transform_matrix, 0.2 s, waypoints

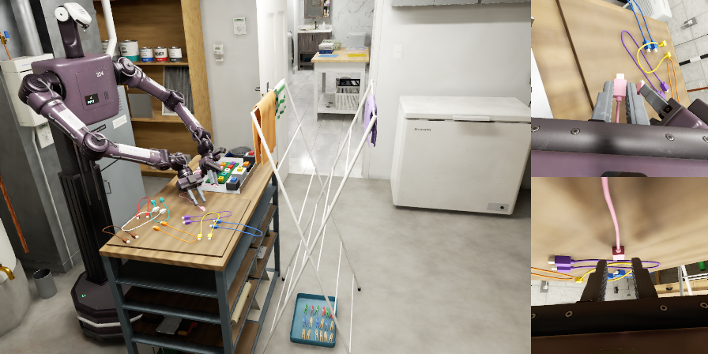R 595 37 45, 66 -30 -69, 41 91 0, 29. L 595 161 77, 58 -63 -52, -21 -73 65, 15. Base. Camera 1522 -1137 848, -41 80 -43, 90 44 -4
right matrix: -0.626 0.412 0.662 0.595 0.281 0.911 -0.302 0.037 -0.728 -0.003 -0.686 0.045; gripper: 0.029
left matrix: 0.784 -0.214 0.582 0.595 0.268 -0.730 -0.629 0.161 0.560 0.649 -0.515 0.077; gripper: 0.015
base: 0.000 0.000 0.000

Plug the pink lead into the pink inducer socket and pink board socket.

right matrix: -0.608 0.452 0.653 0.602 0.305 0.892 -0.334 0.034 -0.733 -0.004 -0.680 0.030
left matrix: 0.785 -0.213 0.582 0.595 0.268 -0.730 -0.629 0.160 0.559 0.649 -0.516 0.077; gripper: 0.000
